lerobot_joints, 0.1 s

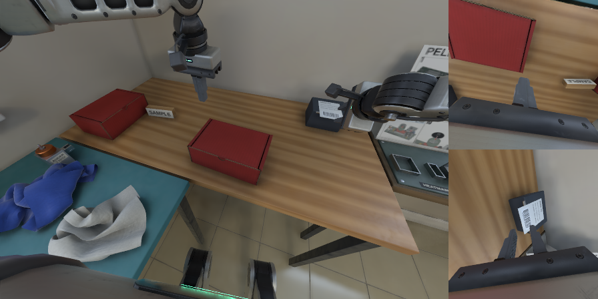R joints 115 56 -124 113 -132 58 -6, 558 -284 121, 73 -14 -67, 66 -12 74, 28. L joints 114 33 -103 90 105 -84 40, 501 135 177, 14 -3 -99, 25 97 0, 0. Torso joints 270. Base. Head 9 48. Camera 118 12 391, 66 10 -74, 16 -99 0
{"right_j1.pos": 115.5, "right_j2.pos": 55.6, "right_j3.pos": -124.1, "right_j4.pos": 112.7, "right_j5.pos": -132.0, "right_j6.pos": 58.5, "right_j7.pos": -5.7, "right_grip.pos": 25, "left_j1.pos": 114.1, "left_j2.pos": 32.5, "left_j3.pos": -103.5, "left_j4.pos": 89.6, "left_j5.pos": 104.8, "left_j6.pos": -84.1, "left_j7.pos": 40.3, "left_grip.pos": 0, "t1.pos": 269.8, "forward.pos": 0.0, "left.pos": 0.0, "turn_left.pos": 0.0, "pan.pos": 9.0, "tilt.pos": 48.0}

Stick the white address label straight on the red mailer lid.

{"right_j1.pos": 112.0, "right_j2.pos": 53.1, "right_j3.pos": -123.9, "right_j4.pos": 106.7, "right_j5.pos": -132.8, "right_j6.pos": 54.9, "right_j7.pos": -6.2, "right_grip.pos": 25, "left_j1.pos": 114.0, "left_j2.pos": 32.5, "left_j3.pos": -103.4, "left_j4.pos": 89.4, "left_j5.pos": 104.9, "left_j6.pos": -84.1, "left_j7.pos": 40.2, "left_grip.pos": 0, "t1.pos": 269.8, "forward.pos": 0.0, "left.pos": 0.0, "turn_left.pos": 0.0, "pan.pos": 9.1, "tilt.pos": 47.9}
